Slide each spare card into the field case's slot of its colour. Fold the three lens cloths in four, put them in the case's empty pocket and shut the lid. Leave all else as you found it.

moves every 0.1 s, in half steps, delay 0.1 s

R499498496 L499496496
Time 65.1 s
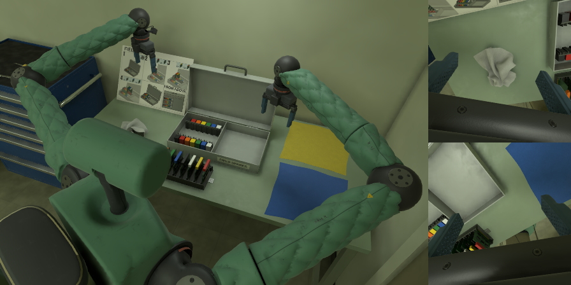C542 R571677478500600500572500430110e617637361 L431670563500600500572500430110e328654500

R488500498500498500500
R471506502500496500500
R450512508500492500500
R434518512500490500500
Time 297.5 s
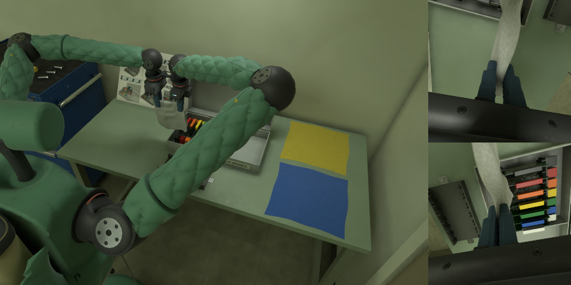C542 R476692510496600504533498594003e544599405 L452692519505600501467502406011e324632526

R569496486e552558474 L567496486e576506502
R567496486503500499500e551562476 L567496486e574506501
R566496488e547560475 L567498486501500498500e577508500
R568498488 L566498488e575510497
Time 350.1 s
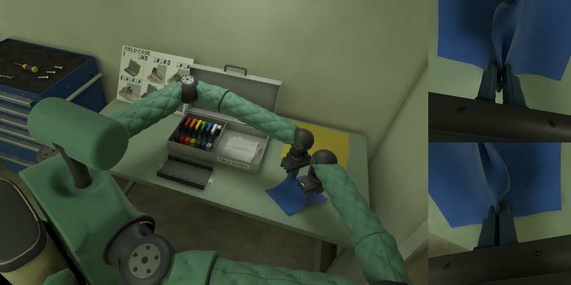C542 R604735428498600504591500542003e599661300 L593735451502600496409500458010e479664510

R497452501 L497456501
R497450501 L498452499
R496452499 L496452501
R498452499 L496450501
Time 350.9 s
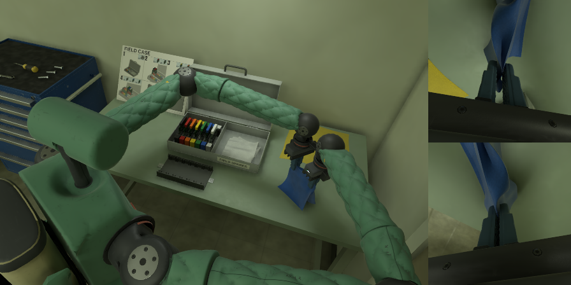C542 R604717428498600504591500542003e598655299 L593717451502600496409500458010e478654509

R496452499 L496454499e508490488
R498452499 L496454499
R497458501 L497456501
R496464501 L497462501
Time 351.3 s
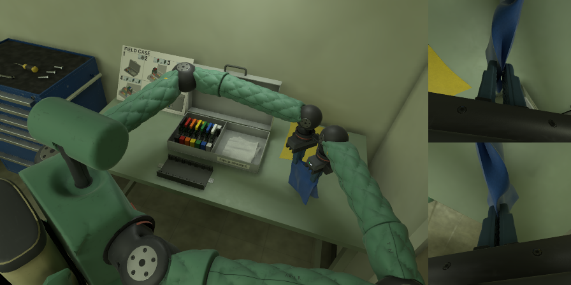C542 R604708428498600504591500542003e598652299 L593708451502600496409500458010e478649509

R496470499 L497470501
R498476499 L496478499
R498486499 L496488499
hold
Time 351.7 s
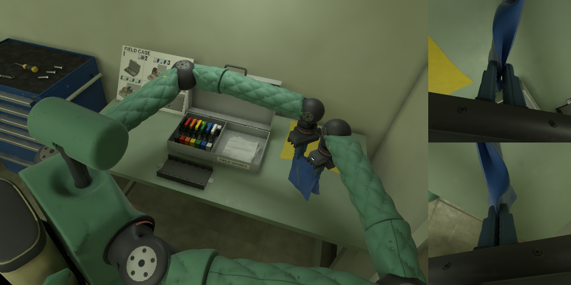C542 R604702428498600504591500542003e597650299 L593702451502600496409500458010e477647508

hold
hold
L496496501
hold
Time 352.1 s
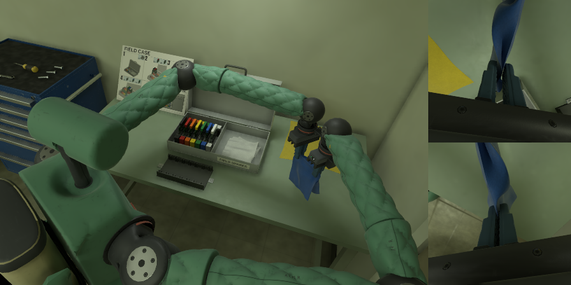C542 R604702428498600504591500542003e597650299 L593702451502600496409500458010e477647508

hold
hold
hold
hold
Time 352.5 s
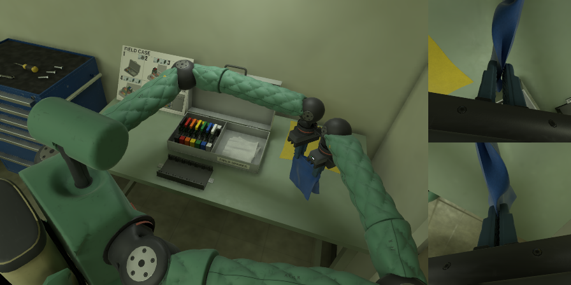C542 R604702428498600504591500542003e597650299 L593702451502600496409500458010e477647508

hold
hold
R490494509501496498500 L488494509501496498500
R484492520501492498500 L478492515501492498500
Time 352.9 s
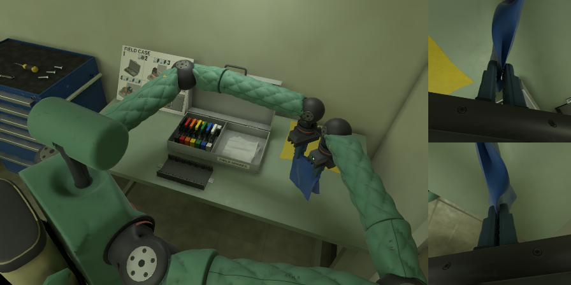C542 R604702428498600504591500542003e597650299 L593702451502600496409500458010e477647508

R476488532501488496500 L465488526501488498500e481496519
R472486537501486496500 L459488530501484496500e472494524
R468486542501484496500 L456484535501482496500e466494528
R467486545503482497500 L453486536501480496500e464496530
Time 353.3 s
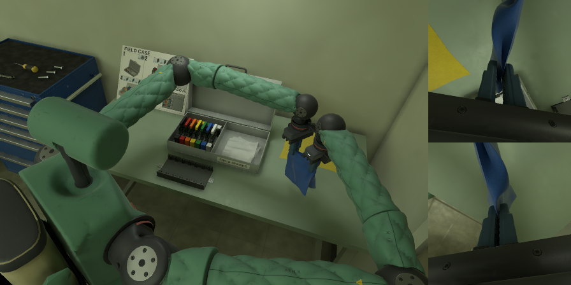C542 R600700433500600505587498549003e598648304 L588700456504600497413502451010e471644513

R465484549504480495500 L452484538503480497500
R464486547504480495500 L450486537503480497500
R463486548503480497500 L450486539504480495500
R463486548503480497500e503488556 L450486539504482495500e459494526
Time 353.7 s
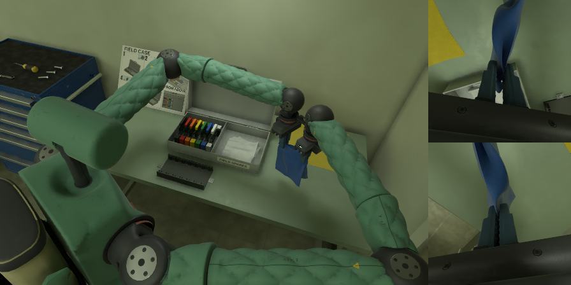C542 R594698443502600507580494560003e599645313 L579698463507600500421505440010e461641520

R465488551504482495500 L452488540503482497500e460492524
R465488551504482495500 L452488540503482497500
R464488553506482496500 L454490541506482496500
R464492553506482496500 L455492541506484496500
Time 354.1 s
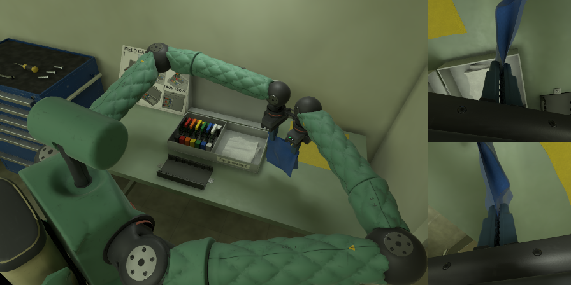C542 R587696453504599510571491570003e599642322 L569696472510599503430509430004e450638527

R465494551506484494500 L455492541506484496500e458498521
R465494551506484494500 L455494541506484496500e459496519
R465492551506486496500 L455494541506486496500e462498518
R464494553506486496500 L457494544506486496500e461502520
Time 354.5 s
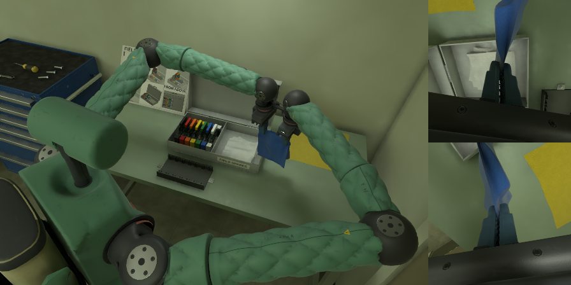C542 R581695464506599514562485577003e599641332 L561695480513599509439515423004e440636531

R463496555508486495500 L457496544506486496500e462504518
R466496554508486495500 L459498543508486496500e464504517
R467498552508486496500 L459496543508486496500e465504515
R466496554508486496500 L459496543508486496500e463502514
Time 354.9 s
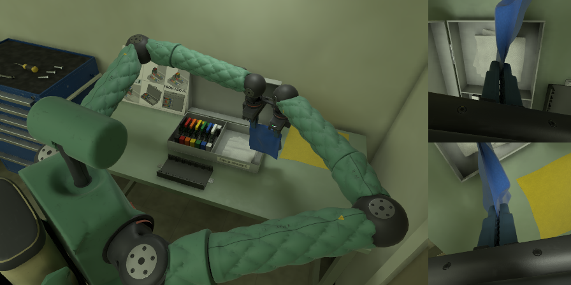C542 R574695475507598520553480582003e598640341 L552695489515598514447520418004e430634535

R464498553508486495500 L459498543508486496500e463504514
R466498554508486495500 L459500543508488496500e463506514
R466500554508488496500 L460498545508488496500e466506513
R467500556508488496500 L460502545508486496500e466508513
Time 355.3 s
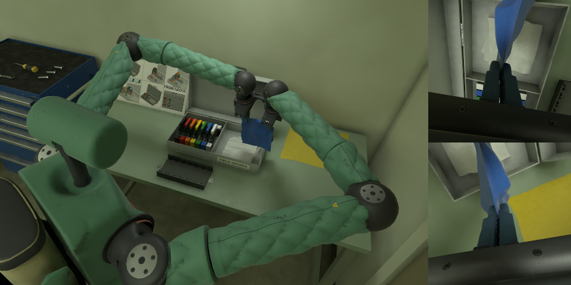C542 R567695487508596525544474586003e597640351 L545695498516596521456526414004e421633538

R467502556508488495500 L463502544510488495500e469506510
R468506554510488495500 L465506545510488495500
R473512552512488496500 L469510544510490497500
R480518550512490496500 L476518544510490497500
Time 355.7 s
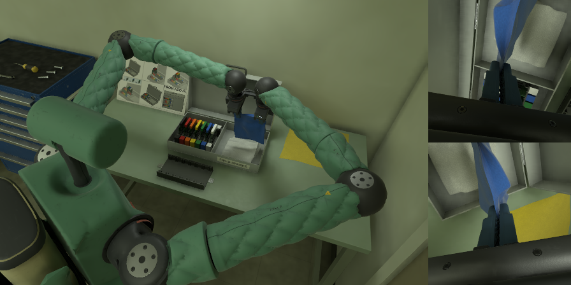C542 R561696498508595531536468587003e595640361 L537696508517594529464533413004e412633541

R491526543510494495500e497524539 L488528538511494498500
R499530532510498497500e498522529 L498530529510498497500
R501526522509500499500 L503526522508500496500
R502518513507500498500 L501518515505500498500
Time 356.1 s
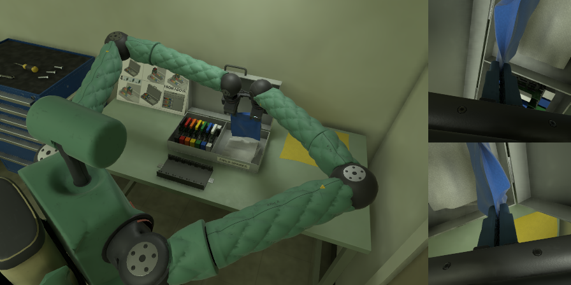C542 R559702508509592539531461587003e594643367 L535702516517592536469539414004e408635542

R500506506 L500508506504500499500
R500500500 L500500500503500499500
hold
hold
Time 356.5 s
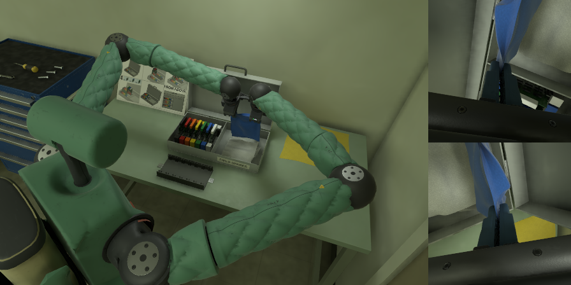C542 R559704510510591541531458585003e595645368 L535705519518591538469542415004e408637543

hold
hold
R501498498 L501498498
R501498496 L501498496
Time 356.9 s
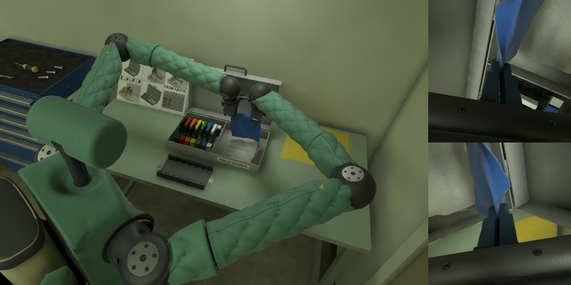C542 R559704510510591541531458585003e595645368 L535705519519590538470542415004e408637543

hold
hold
hold
hold
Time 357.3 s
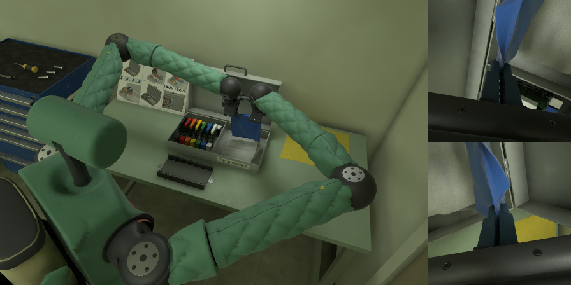C542 R560705510510591541531458585003e595645367 L536705518519590538470542415004e408637543

hold
R500504500 L500502500
R501510503501500498500 L499508502
R501516504 L501516504
R500520506 L500520506e515514501
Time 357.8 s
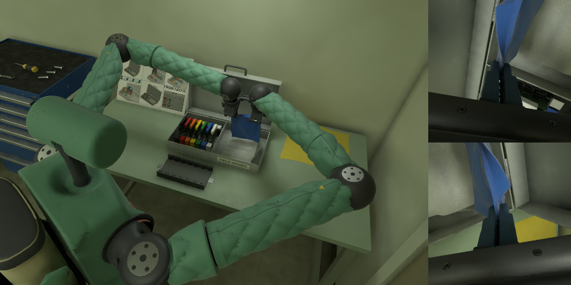C542 R560706510510590541531458585003e595646368 L536706519519590538470542415004e409638543

R502520511 L502520511
R507518515 L505518517
R508514520503500499500 L508514520
R506512524 L509510522502500501500
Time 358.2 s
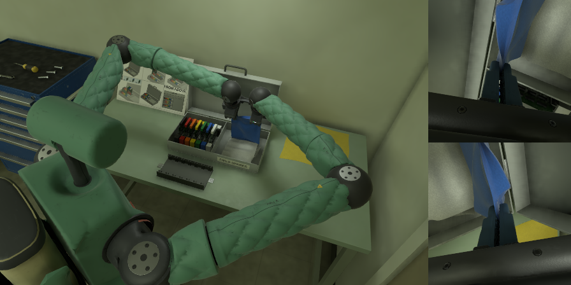C542 R561711513510590541531458585003e595648370 L537711522519591538470542415004e409639543

R506512524503500499500 L506510524504500499500
R507510517503500499500 L504512518
R500510500505500498500 L500512500505500498500
R493508483505500498500 L493510483
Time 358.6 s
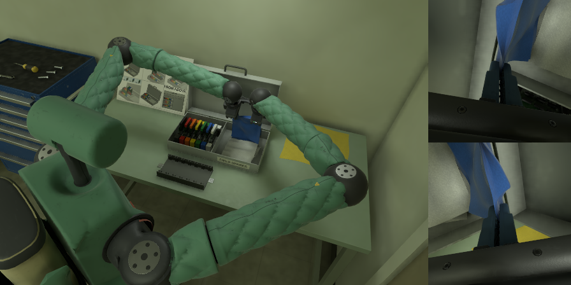C542 R562714518511590543530456584003e594650374 L538714527519590540470544415004e409641544

R491508471505500498500 L489508471505500498500
R492506469505500498500e507512486 L489506471505500498500
R489508473504500499500e507512488 L491508471504500499500
R491508473504500499500e507514488 L491510473504500499500
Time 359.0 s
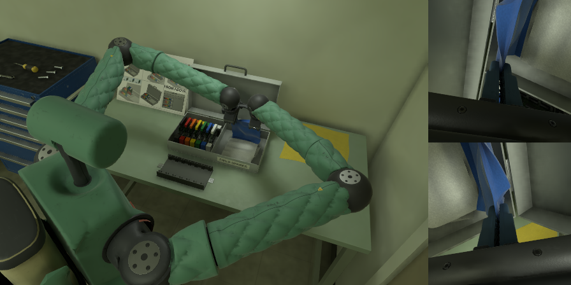C542 R561716513513588546530452583003e596651370 L536716522521588543470547417004e410642544

R492514474504500499500e507516488 L491512473504500499500
R492514476505500498500 L492514476504500499500
R490514475505500498500 L492514476505500498500e518506498
R490514475 L490514475505500498500
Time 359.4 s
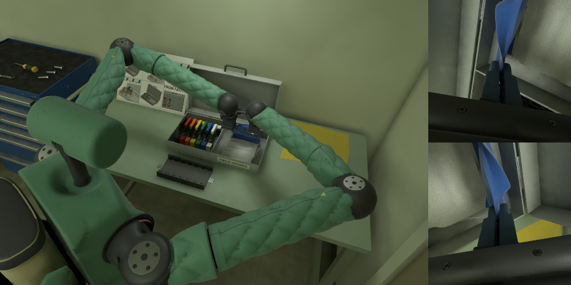C542 R559719508514586549529449581003e597652365 L535719517521586546471550419004e412642544

R492514476504500499500 L490514475
R490516475505500498500 L492516476504500499500
R491516478505500498500 L492516476
R491516478 L491516478505500498500
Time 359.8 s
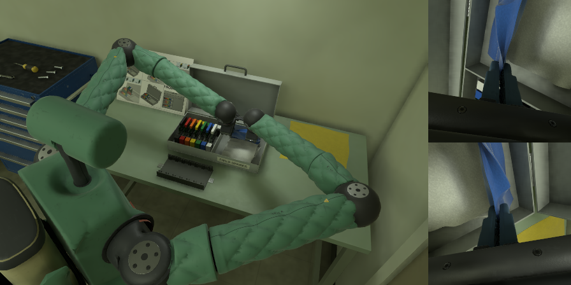C542 R557723503515584552529446579003e599655361 L533723512522585548471553420004e414642543

R491516478503500499500 L490516480
R491518478504498499500 L491516478503500499500
R491518478 L491518478503500499500
R491518478503500499500e505518491 L491520478503500499500
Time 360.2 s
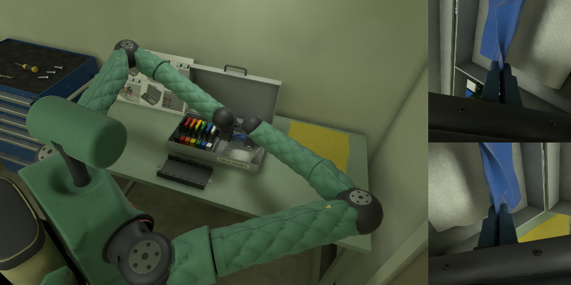C542 R556727499515583554528444578003e600657357 L532727508523583550472555422004e416644543

R490518480e504514495 L490520480503500499500
R490520480503500499500e505518493 L490518480503500499500
R490522480503500499500e505522491 L491520478
R492518480503500497500e505518491 L492516480503500499500
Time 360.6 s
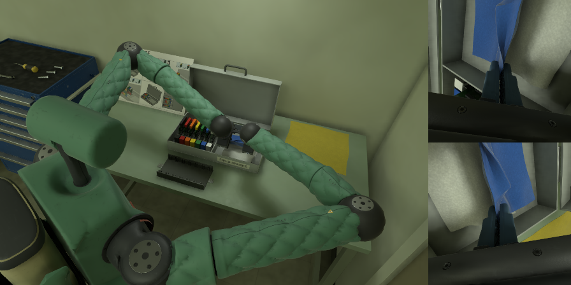C542 R554731495515582555528443577003e601660354 L530731504524582552472557423004e418646543

R492516480503500499500e501514496 L492518482504500499500
R493512485503500499500e501514496 L491514484
R494510487 L495510485e516508497
R495506492 L495506490
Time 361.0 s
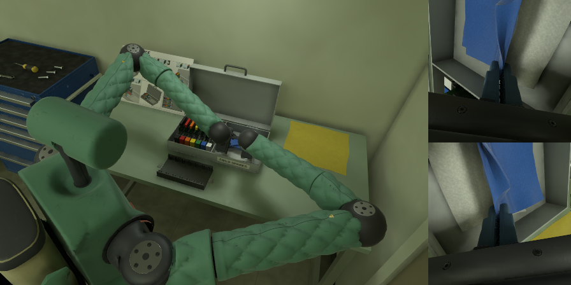C542 R553735491516581557527441576003e601662352 L529735500524581553472558424004e421648543

R496500494
R497502497
hold
hold
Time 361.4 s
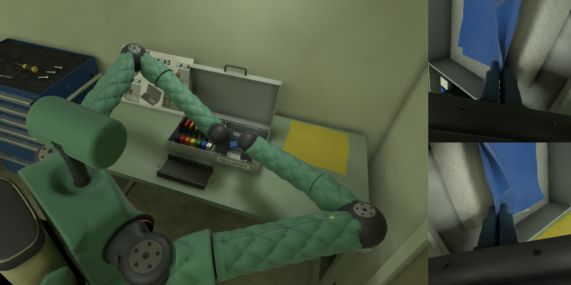C542 R553736490516581557527441576003e602663351 L529736499524581553472558424004e422647542

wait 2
R496496501 L496498499
hold
L496498501
R498498499
hold
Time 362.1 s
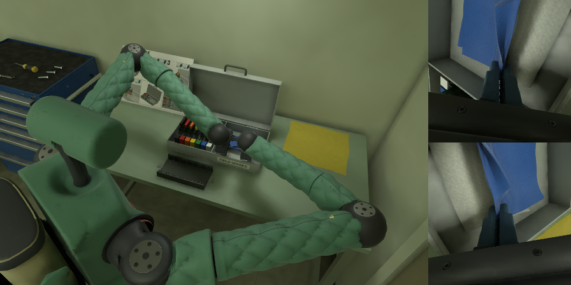C542 R552736491516581556527441576003e602663351 L528736499524581553472558424004e422647542

R498498499500500500519 L499496497500500500521
hold
L498498499
hold
